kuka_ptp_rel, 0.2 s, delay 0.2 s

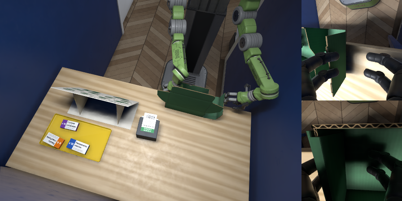R joints -14 -3 60 35 33 -112 -39, 526 -102 15, 2 -7 -100, 2 100 -7, 64, tips 19 -41 141, 18 40 141, -18 39 142, -18 -41 142. L joints 20 4 60 31 72 -130 -61, 529 253 72, -2 -45 -89, 2 89 -45, 48, tips 18 33 132, 18 -30 130, -18 -32 132, -18 32 132. Torso joints 717. Base. Camera 1115 -120 1101, -42 -9 -90, -24 97 2

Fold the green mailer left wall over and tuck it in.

R: PTP_REL {A1 0.00, A2 -0.06, A3 0.04, A4 0.04, A5 0.00, A6 -0.01, A7 0.01}
R: GRIP(77.6)
R: SET_index({index_x 0.0, index_y 1.1, index_z 0.6})
L: PTP_REL {A1 0.25, A2 0.47, A3 -0.70, A4 -1.30, A5 2.70, A6 0.30, A7 -0.28}
L: GRIP(52.3)
